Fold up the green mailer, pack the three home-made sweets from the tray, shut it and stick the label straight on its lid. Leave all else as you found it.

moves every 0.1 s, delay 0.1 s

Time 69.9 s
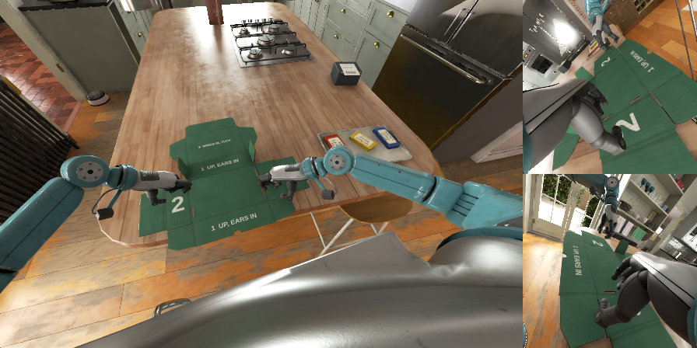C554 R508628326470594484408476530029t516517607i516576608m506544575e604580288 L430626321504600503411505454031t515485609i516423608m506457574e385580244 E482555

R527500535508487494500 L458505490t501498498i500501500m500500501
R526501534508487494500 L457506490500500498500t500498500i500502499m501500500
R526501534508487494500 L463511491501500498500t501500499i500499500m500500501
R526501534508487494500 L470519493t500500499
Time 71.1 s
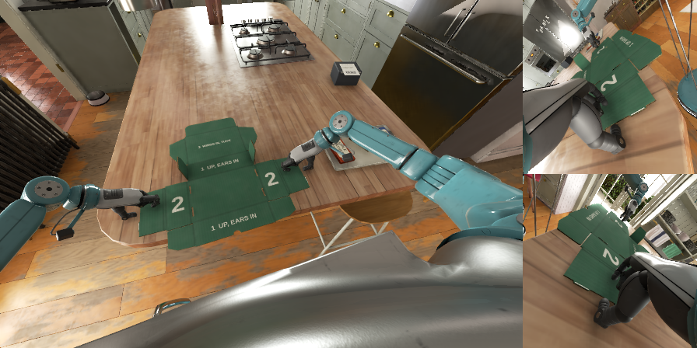C554 R530637353492600498401491487029t516517607i516576608m506544575e594578302 L407637315508600504411509454029t516483607i516423607m506457575e382579235 E482555

R496502499 L504501501e499498501
R495501498 L504501502
L503501501
hold
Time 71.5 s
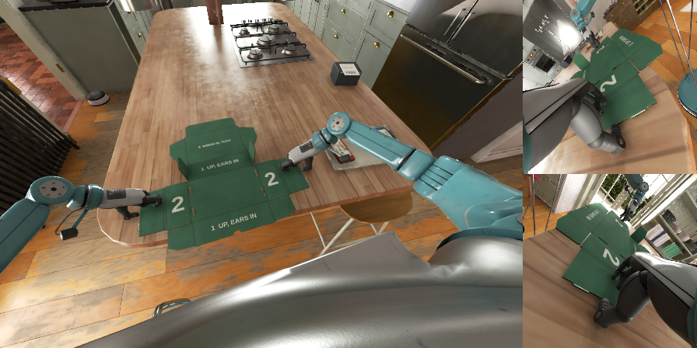C554 R528637353492600499401492487029t516517607i516576608m506544575e593578302 L408637315508600504411509454029t516483607i516423607m506457575e381579236 E482555

Lt501500500
hold
Rt500501500
hold
R499501499 L501501501
R498499498 L502499502
R498494499 L502494501
R498489499 L502489501
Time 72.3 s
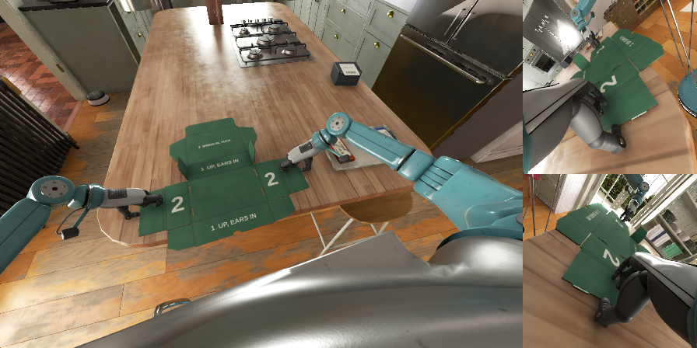C554 R528637352492600498401492487028t516517607i516576608m506544575e594578302 L409637316508600504411508454029t516484607i516423607m506457575e381579236 E482555

R496485499 L503485501
R494484499t500500499 L505484502
R492483498 L508483503t500498499
R490483497 L510482504
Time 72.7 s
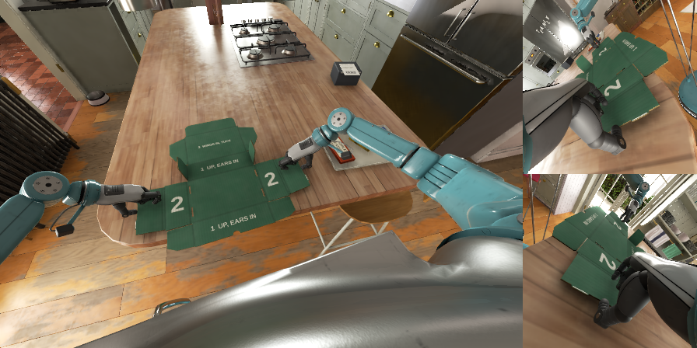C554 R527631352492600498401492487030t516516607i516576608m506544575e595576302 L410631316507600504411508454030t516485607i516423607m506457575e380577236 E482555

R487483496500501501500t500502499 L514482504
R483483495 L517484505t500497498
R479484494t500503499 L520485506t500496498
R476487493t500503498 L524487507
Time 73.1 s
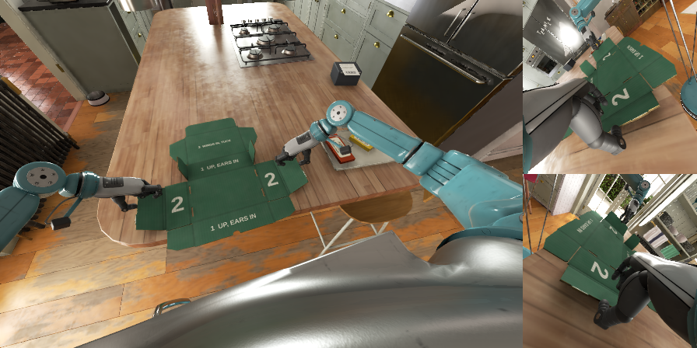C554 R522624351492600499401492488030t516515607i516576608m506544575e595575304 L414624318507600504411508454030t516484607i516423607m506457575e379575238 E482555

R474492492t500504498 L526492508
R479497494 L521498507
R498505500 L501505501
R516510506t500499500 L483510495t500501500
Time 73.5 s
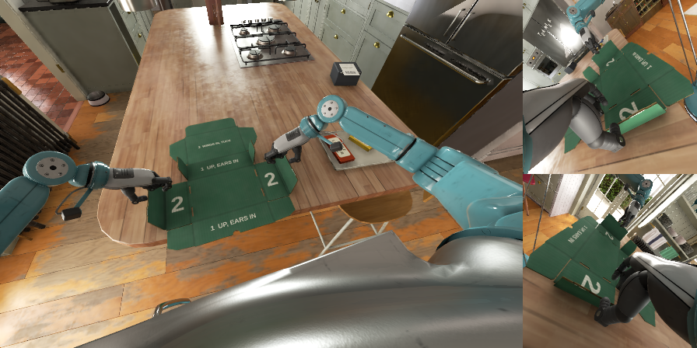C554 R514620348492600499401492488026t516520605i516576608m506544575e592575305 L422619320507600504411509454026t516480605i516423607m506457575e380576241 E482555

R524516508 L475516492t500502501
R523518508t499498501 L477518493t500502501
R519518507t499498501 L480518494t500502501
R515510505 L485511496
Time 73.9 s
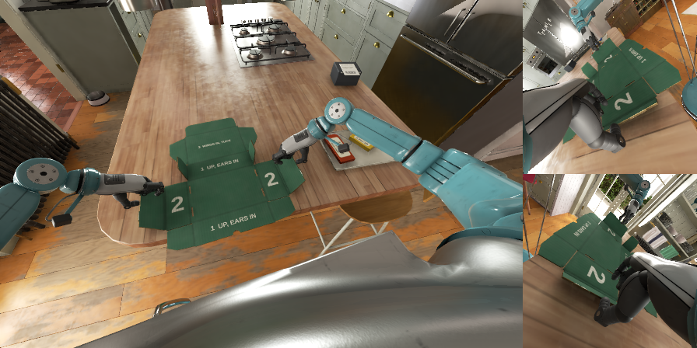C554 R524625351491600499401491488027t516518606i516576608m506544575e595576303 L413625317508600504411509454028t516482606i516423607m506457575e379576236 E482555

R509491503t500499500 L490492497
R505479501 L496478498
R502483501 L499482500
hold
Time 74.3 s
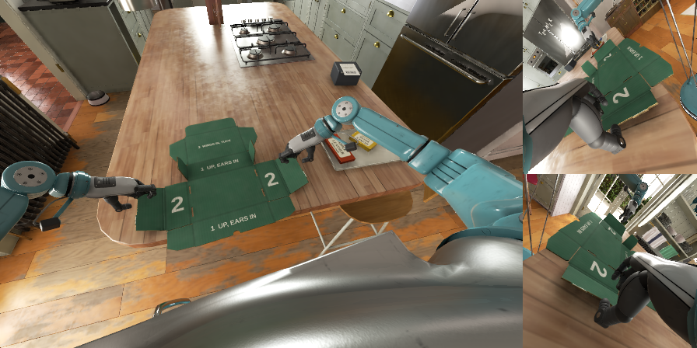C554 R527621352491600499401491488028t516517607i516576608m506544575e597573303 L410621316508600504411509454029t516483607i516423607m506457575e378574235 E482555

hold
hold
R487495485497506502500 L519497508500500501500t500501500
R475489471493512505500 L538493516499500502500t499506507i499494508
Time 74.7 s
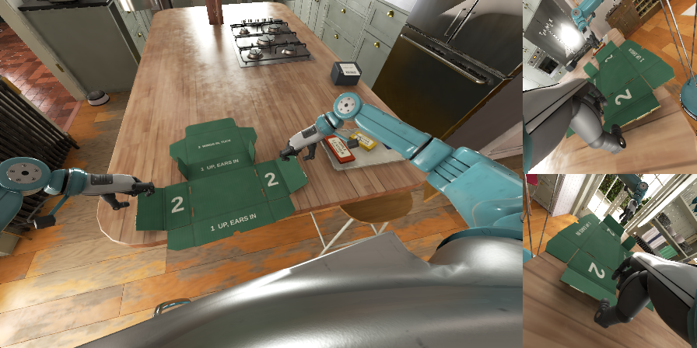C554 R527621352491600498401491489028t516517607i516576608m506544575e598574302 L410621316508600504412509454029t516483607i516423607m506457575e378574237 E482555

R470487464491514507500 L547491520t499510513i499488516e512503528
R470488463491515507500 L547491520499500502500t499514516i499488516
R469491462491515507500 L547492520499500502500t500517511i500484509
R469495462491515507500e507504489 L547492520499500502500t500516504i501486502
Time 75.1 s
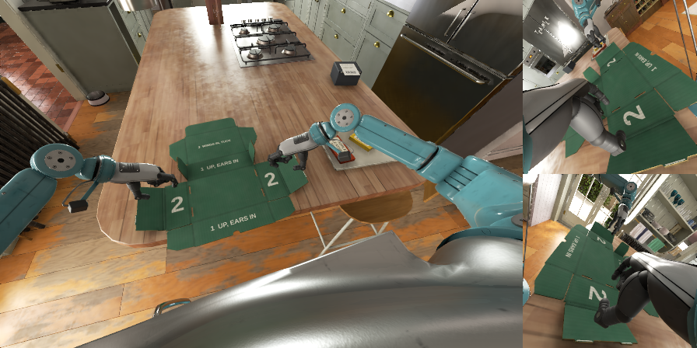C554 R513615336481598490402482511028t516517607i516576608m506544575e602575296 L429617324505600502411505454049t515496622i515408624m506457575e385576249 E482555

R471501461491515507500e505508487 L547491520499500502500
R473507460491515507500 L546493520499500502500t500505499
R474512460491514508500 L544502519499500502500t500503499
R474514460491514508500 L541513517499500502500
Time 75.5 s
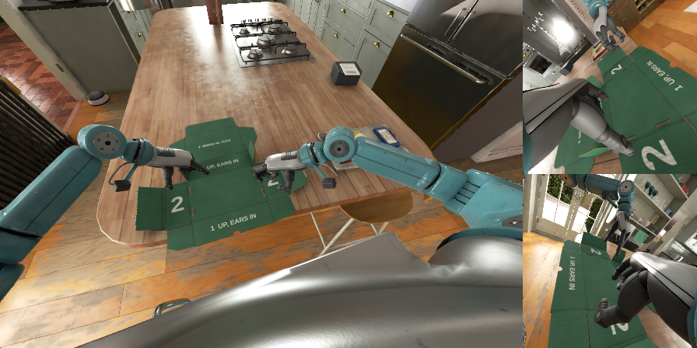C554 R501616320469593483409476534028t516517607i516576608m506544575e603580289 L449614332502600500411502454067t515509624i516397625m506457575e395576262 E482555

R475516460491515507500 L532529512499500502500t500501500
R476519462491515507500 L521538507500500502500
R483530472492515507500 L510528503
R490537483492514506500 L503511501
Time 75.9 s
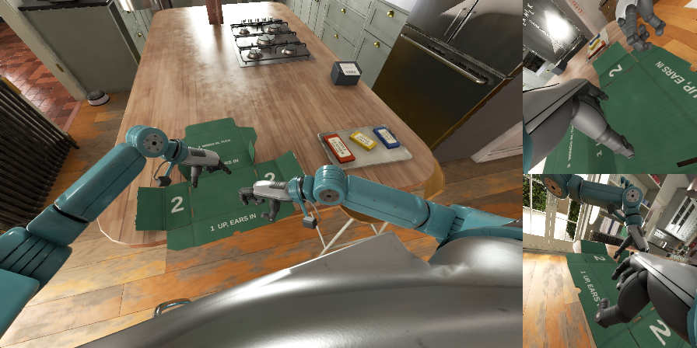C554 R490623304455587479422472555028t516517607i516576608m506544575e598593273 L461626336499600499411498455069t515511623i516396624m506457575e405580266 E482555

R497527493495509503500
R499511498
L500500500
R500501500500500500500
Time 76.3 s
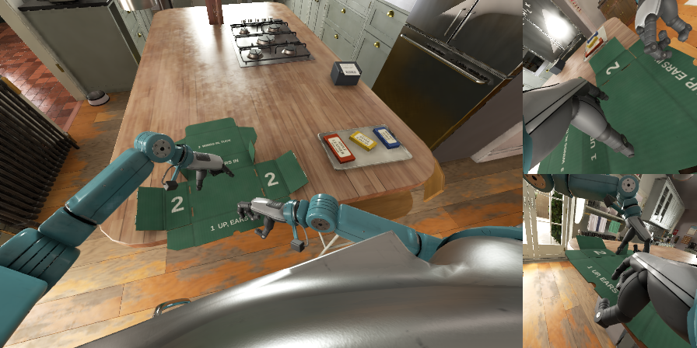C554 R488632301449583480429473565028t516517607i516576608m506544575e596596266 L461627337499600499411499454069t515510624i516396624m506457575e405581266 E482555

hold
hold
hold
Li501499500m500499511
Lt500501500i503498500m499488532
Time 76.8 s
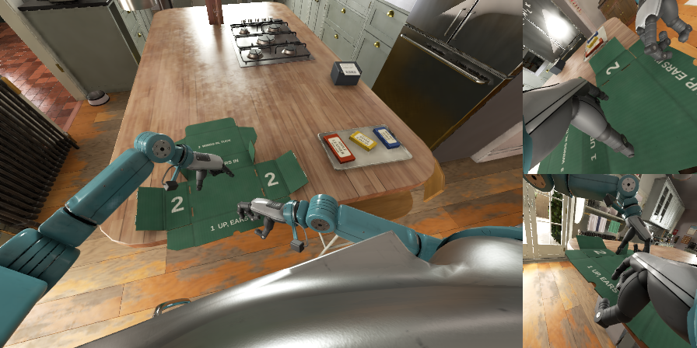C554 R488633301449583480429473565028t516517607i516576608m506544575e596596266 L461627337499600500411499454069t515510624i516396624m506457575e405581266 E482555

Lt500502500i505498500m498459547
Lm499446538
Lm499455517
Lm500476502
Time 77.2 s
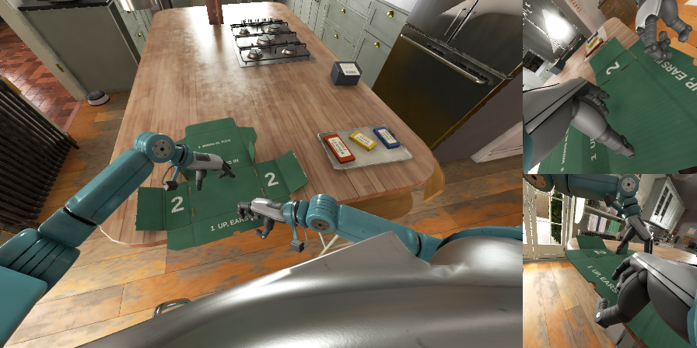C554 R488633301449583480429473565028t516517607i516576608m506544575e596596266 L461627337499600499411499454093t515511623i520395624m504413626e405581266 E482555

Lm500487499
hold
hold
hold
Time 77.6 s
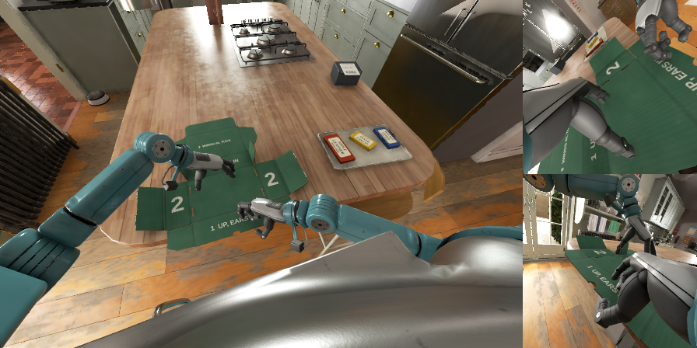C554 R488632301449583480429473565028t516517607i516576608m506544575e596596266 L461627337499600499411499454096t515512623i521394624m504394625e405581266 E482555

hold
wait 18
R500506501 L500509500t500499501i500502501m500501500
R499512502 L499517499499500500500
R499515501 L499519499
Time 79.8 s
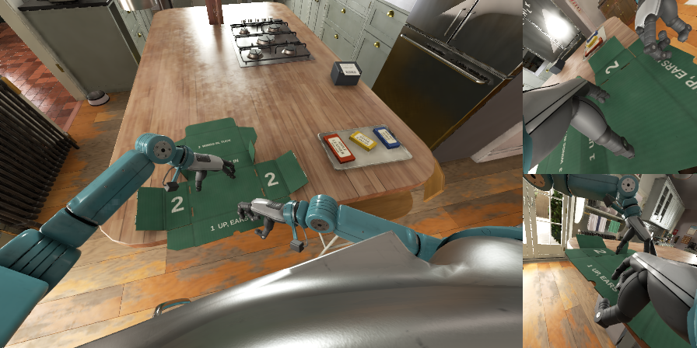C554 R488635301449583480429473565028t516517607i516576608m506544575e596596267 L461631337499600499411498454096t515512623i521396625m504395625e406582266 E482555

R499514502 L500515500m500501500
R499509506 L500514500
R497503510 L499518499
R497499510
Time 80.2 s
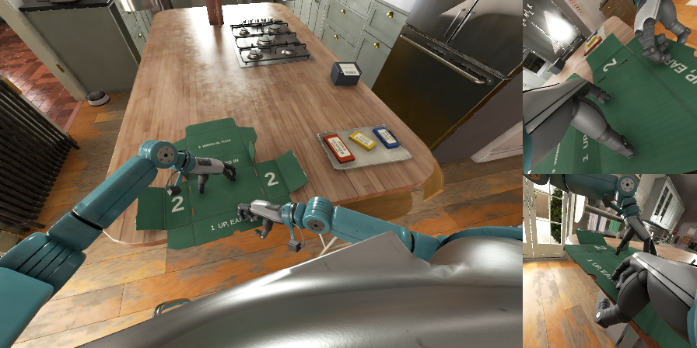C554 R488638303449583480429472565028t516517607i517576607m506544575e595597269 L461633338501600501411501454096t515511623i521398625m505397624e406583266 E482555

R498494508i499502500 L498517498i501498499m499497502
R498489508501502497500 Lt500498500
R498486509503505495500i500501500 Lt500498501i501497499m498496503
R497484511503509491500 Lt500497501i501496499
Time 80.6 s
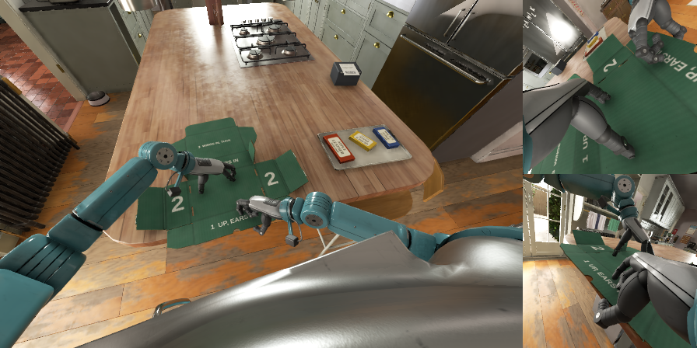C554 R487635306451586483430474567030t516516607i516578607m506544575e593598268 L461633338502600502411503454096t515512623i521399626m505398624e406583265 E482555

R497483514503511489500t500502499i500499500 Li500495498m498496503
R498484515502511489500 Lt500497501i500497499m499496502
R498486514501509491500 Li500499500
R497488514500508492500t499503499 L499517497t502498501i500499500m500496502
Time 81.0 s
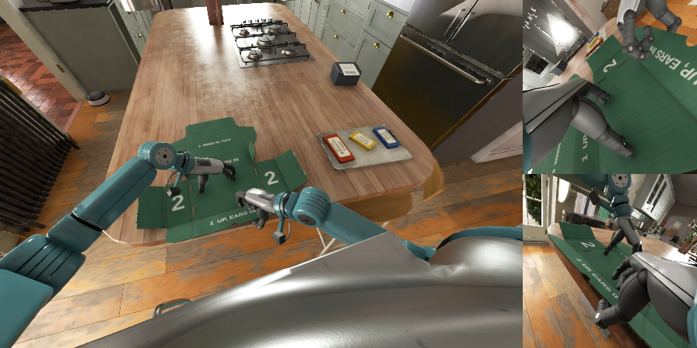C554 R487630310463592491437482575030t517515607i516577607m506544575e584603264 L461633338502600502411503454096t514510624i521396625m503396625e406583265 E482555

R497489514500508492500
R496490515500508492500
R496491517501508492500t499503499 Lt503499500m501497501
R496492518501508493500 Lt503500500
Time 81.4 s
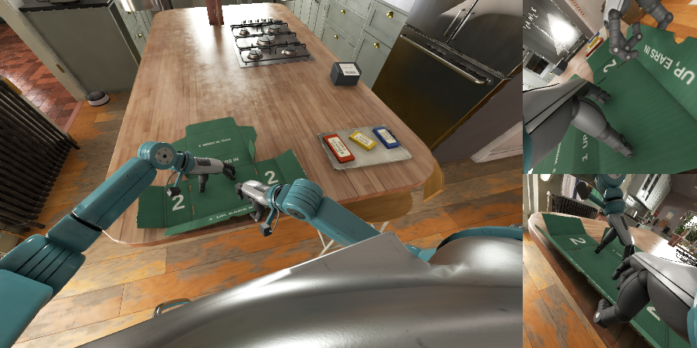C554 R486627314471595494443487581029t516516607i516577607m506544575e578606266 L461633339502600503411503454096t513509624i521397625m503395626e406583265 E482555

R496493520501509493500 Lt504500500m502497501
R495494526502511491500t499502499 Lt504501500
R494496533504512490500
R495502536505512489500 Lt504501500
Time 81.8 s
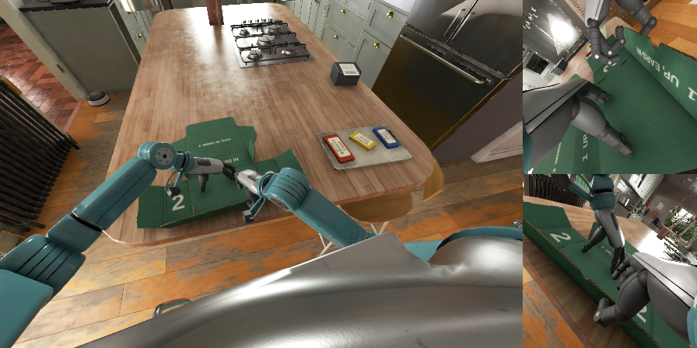C554 R485623322481598500453491588028t517518606i516577607m506544575e567608270 L461633339502600503411503454096t514509624i521397625m503395626e406583265 E482555

R497508535505511489500t498501500e480495525 Lt505501500m502498501
R499511531504508491500e489493524 Lt506502500
R500512525503505494500t498500500e494495516
R500510517 Lt504503499
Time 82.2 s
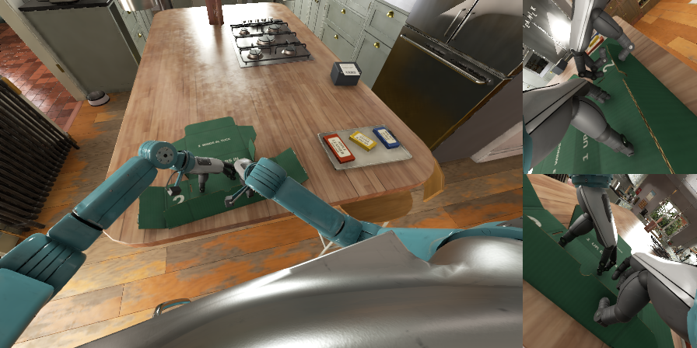C554 R485627335496600508464492593028t516518606i516577607m506544575e558606280 L461633339502600503411503454096t516509624i521397625m503394625e406583265 E482555

R501507510501500499500 Lt503503499m503499501
R504499498501494499500e507500497 Lm503500501
R507491486500487499500e515501494
R509488475500483500500 Lt503504499m504501501
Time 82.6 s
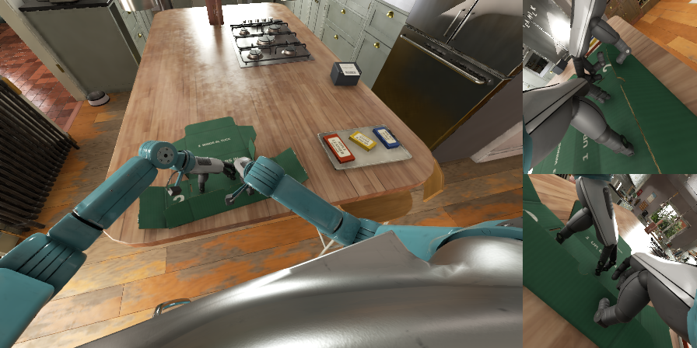C554 R486626334497600508456492590028t515517606i516577607m506544575e560606279 L461633339502600502411503454096t516510624i521397625m504394625e407583265 E482555

R510491469500481500500
R511498468500480500500
R513503472500480500500 Lm503501502
R521506483499482500500t500499500
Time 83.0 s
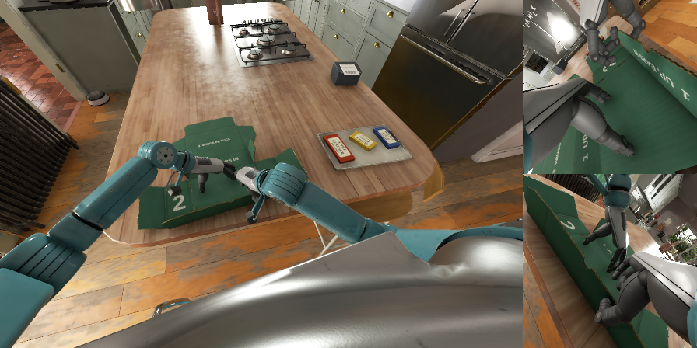C554 R490624321495600507434491574028t515518606i516577607m506544575e573605276 L461633339502600502412503453096t516510624i521397625m504395625e407583265 E482555

R529507496499483500500t501499500 Lt502503499m503501502
R533507503499483500500
R534507504499483500500 Lt502503498m503502502
R534507504500483500500
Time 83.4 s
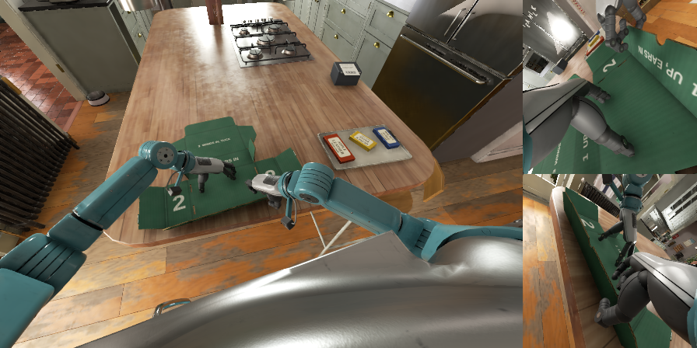C554 R503627320493600505417492556028t516517606i516577607m506544575e592596278 L461633339502600503412503453096t516510623i521397625m504395625e406583265 E482555

R531506504500484500500 Lt504503499m504502502
R520504503499490500500 Lt501502499
Lt503501499
Lt501500499m503503502
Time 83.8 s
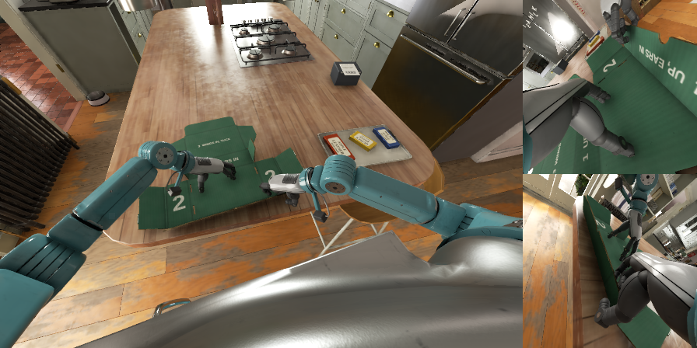C554 R511628321493600504410492543028t516517606i516577607m506544575e603587280 L461633339502600503412503453096t516510622i521397625m504395625e406583265 E482555

Lt503500500
R500500501
R501498509500501501500 Lt502499500
R502495524500502501500 Lt503499500
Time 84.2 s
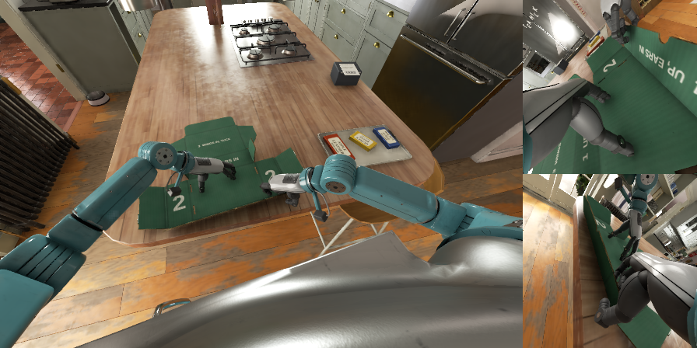C554 R511628322492600504410491543028t516517606i516577607m506544575e603587281 L461633339502600503412503453096t516510622i521397625m504394625e406583265 E482555

R500494532500498500500 Lt503499500m503504502
R495495528500490500500 Lt502498501
R490495521500484500500 Lm503505503
R486495518500482500500 Lt503497501
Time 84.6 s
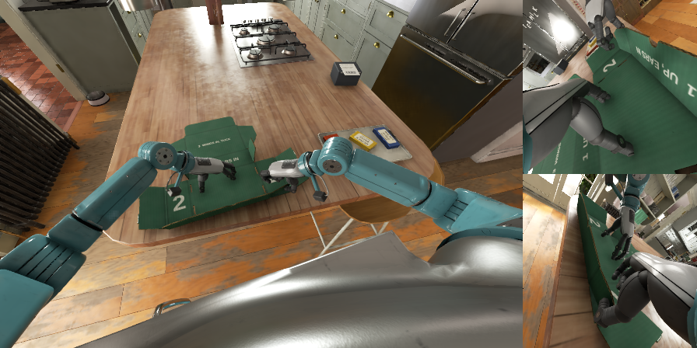C554 R510626331492600503407491536028t516517606i516577607m506544575e600585287 L461633339502600503412503453096t516509622i521397625m504394625e406583265 E482555

R482496515500482500500 Lt502497501
R480496512500481500500 Lt499497500m503506502
R478496509500483500500 Lt503498501
R476497506500487500500t499500500 Lt503498500m503507502
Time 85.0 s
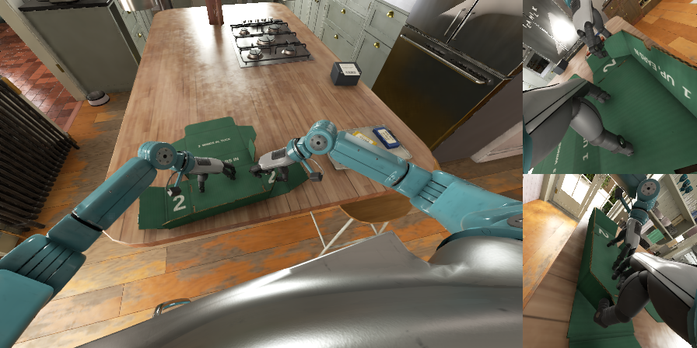C554 R503624337491600501401491510029t516517607i516577607m506544575e592584297 L461633339502600503412503453096t515509623i521397625m504394625e406583265 E482555

R475498502500491500500
R476499497500492500500 Lm503507502
R478499491500491500500 Lt501497501
R479499486500491500500 Lt499497501
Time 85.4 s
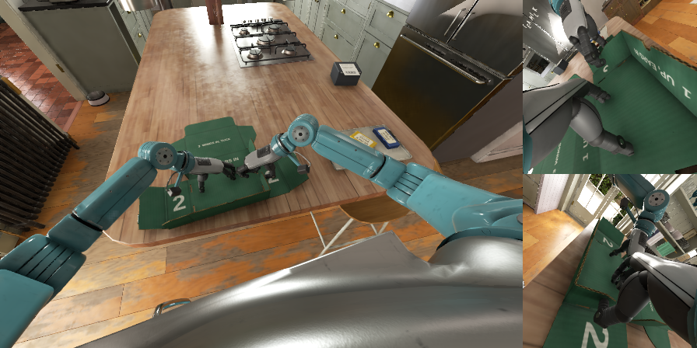C554 R492623336491600500401491494029t516516607i516577607m506544575e580585304 L461633339502600503412503454096t516509622i521397625m504394625e406583265 E482555

R481500482499492500500 Lt503497501
R484501479499492500500 Lt502497501m503508503
R487503476500492500500 Lt504497501
R491505475500493500500
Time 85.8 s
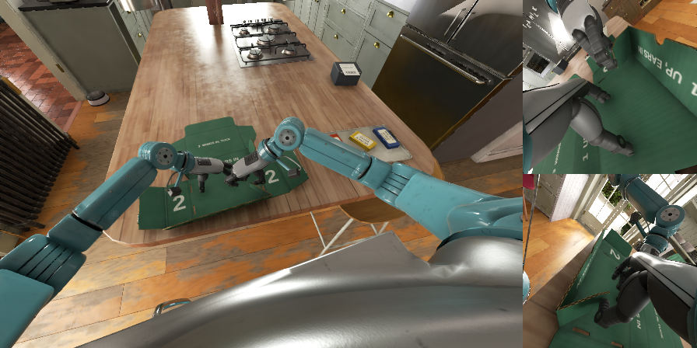C554 R485623327491600499402491482029t515516607i516577607m506544575e576587305 L461633339502600503412503453096t516509622i521397625m504394625e406583265 E482555

R497502486 Lt502497501
R506495509500501500500t500501499 Lt503497501
R516486526500504500500
R525478529t501501500 Lt502497500m503509502
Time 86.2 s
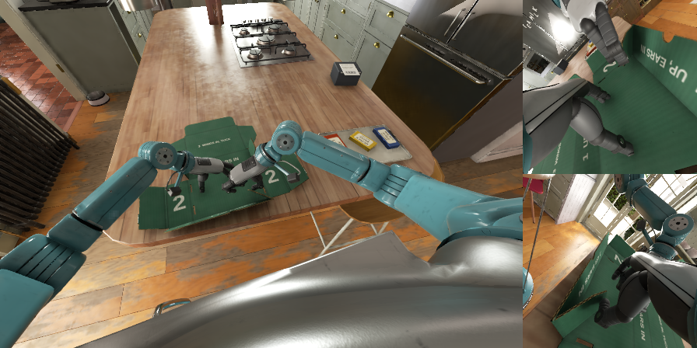C554 R487621328491600499402491481028t515517606i516577607m506544575e577586305 L461633339502600503412503453096t516509623i521397625m504394625e406583265 E482555

R522476525t501500500 L499511494t501497500
R510480519 L499500494t499497500
R500487513t500499500 L496483492495497504500t500492503i500505500m500508501
L492465489496490504500t499488502i500510500m499510499
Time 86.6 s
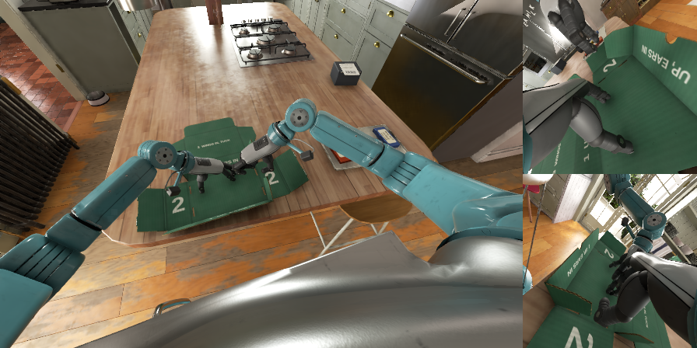C554 R492613335491600498402491482028t516517606i516577607m506544575e579581308 L460630336500600499412500452091t516505623i521399626m506401627e405582264 E482555

L488456483497485503500t499488502i500509500m498509499
R500500499 L485460474497484503500t499493500i500506498m499511499
R491500501t499495506i499505506 L483472465497483503500t500494499i500507499m499512500
R476499505500501498500t499490512i499511514 L481487458498483502500t500492499i500511500m500512500
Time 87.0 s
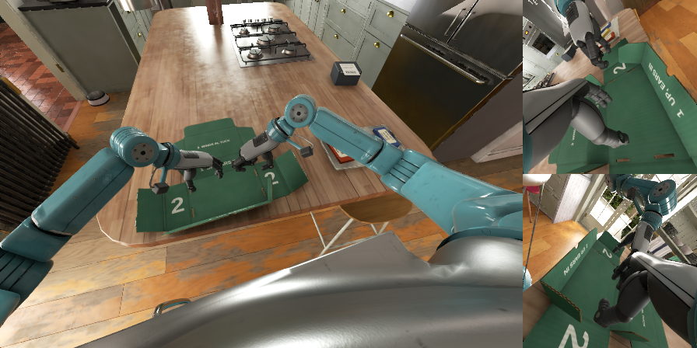C554 R491612336491600498402491482030t516516608i516578609m506544575e578581309 L454614326496600496425494434066t515493625i521410625m504414625e394579258 E482555

R464499507501502497500t499487515i499514516 L479496453498483501500t500490500i500513500m500505500
R460500506501501496500t500484512i500516511 L478499452497483501500t500496500i500505500m500505500
R466508505501501496500t499484506i501515503 L480503454497483502500t500497500i500505500m500503500
R475520505501501496500t502488502 L483511457497483502500t500498500m500502500
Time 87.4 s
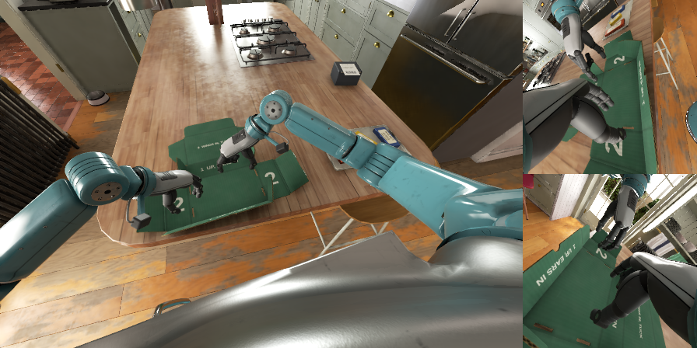C554 R476613339497600499401497484060t515497624i515599625m506544575e563580314 L446614307496600492444491418049t515486624i521421625m504422625e384580241 E482555

R485531503501502497500t500494500 L487524467498483502500t501486498i500511499m500504499
R493536501501502497500t500497499 L493540482498483502500t500499500i500501500m500501500
R498530500501501498500 L498539494498487501500t500501500
R500516500 L500522500499493500500t499506501
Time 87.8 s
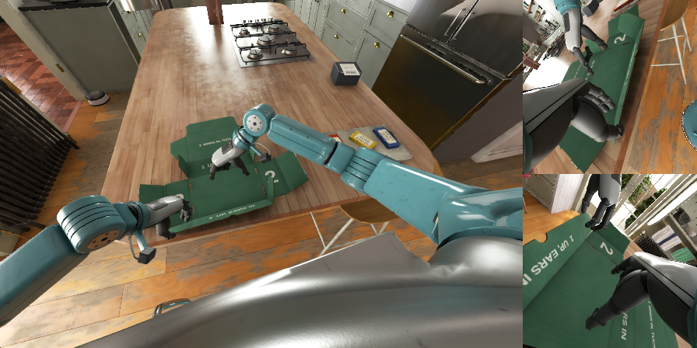C554 R472626340501600500401501486068t515490624i516603624m506544575e557583312 L442626297496599488465488407042t515481624i521425625m504424625e384584230 E482555

hold
R500500500500500500500 L500501500
hold
hold
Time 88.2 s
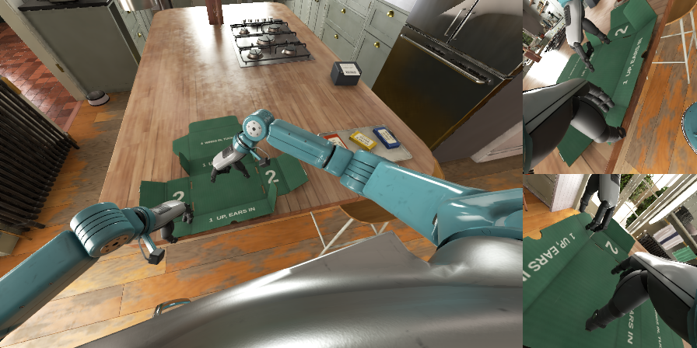C554 R472627340501600500401501486069t515489623i516603624m506544575e557583312 L442628297496599488467488407046t515484625i521423625m504423625e384585229 E482555

hold
Lt500499500
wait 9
Li501500500
hold
hold
hold
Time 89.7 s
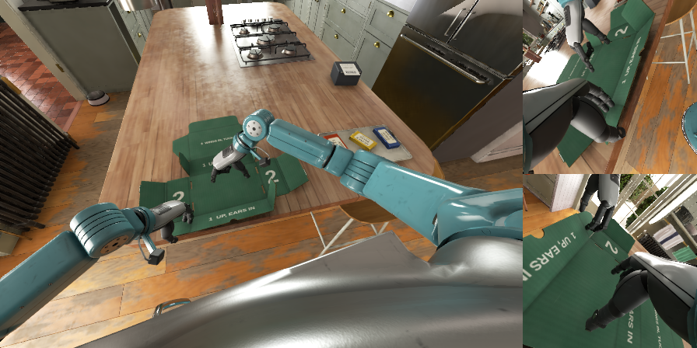C554 R472627340501600500401501486069t515489623i516603624m506544575e557583312 L442628297496599489466488407045t515484625i522423625m504423625e384584229 E482555

hold
Li500501500
hold
hold
Li499501500
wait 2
Ri500501500
Ri501501500m499500511
Rt500499500i504501500m499509531
Rt500498500i505501500m498538546
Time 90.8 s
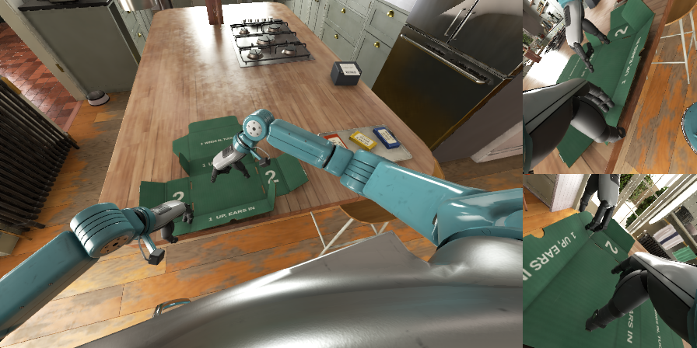C554 R472627340501600500401501486070t515489623i517604624m505544588e557583312 L442628297496599489466488407045t515484625i521423625m504423625e384584229 E482555

Rm499559537
Ri502501500m499552518
Rm500525503
Rm500510499 Li501500500
